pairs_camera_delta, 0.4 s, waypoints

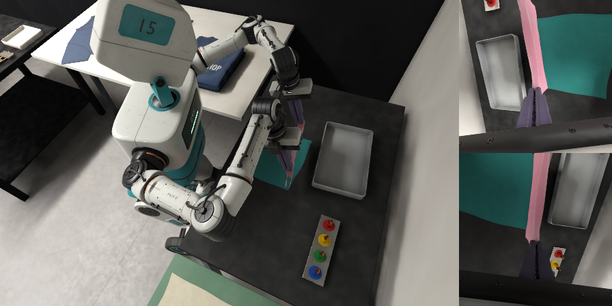R 188 43 894, 36 60 71, 88 4 -48, 3. L 251 -119 996, 37 60 71, -88 -4 48, 3. Base. Camera 945, -8 -55 -83

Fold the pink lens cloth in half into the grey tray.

R: position x=+87 y=-14 z=+2 rotation rx=-2.5 ry=+8.2 rz=-4.3 grip=+1 | L: position x=+90 y=-13 z=+0 rotation rx=-2.6 ry=+8.4 rz=-4.5 grip=+1 | base forward=+0 left=+0 turn_left=+0.0
